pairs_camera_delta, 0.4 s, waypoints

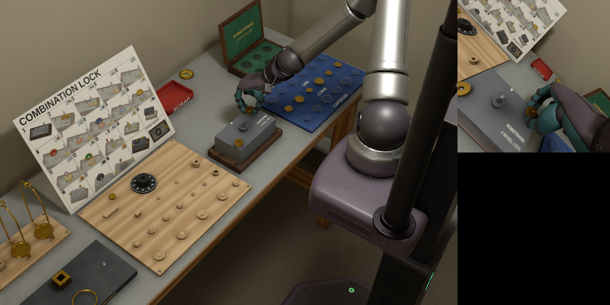R 63 -134 1790, 0 70 72, -90 -32 31, 20, tips 15 29 124, 24 64 126, 6 64 126, -10 41 65, -22 39 60. Base. Camera 1272, 0 -70 -71

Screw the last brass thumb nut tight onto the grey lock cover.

position x=+0 y=+1 z=+0 rotation rx=-0.1 ry=+5.3 rz=+5.4 grip=-18 thumb thumb_x=+1 thumb_y=+17 thumb_z=-5 index index_x=-1 index_y=-10 index_z=-3 middle middle_x=-1 middle_y=-9 middle_z=-4 ring ring_x=+0 ring_y=+0 ring_z=-3 little little_x=+2 little_y=+0 little_z=-4 | base forward=+0 left=+0 turn_left=+0.0
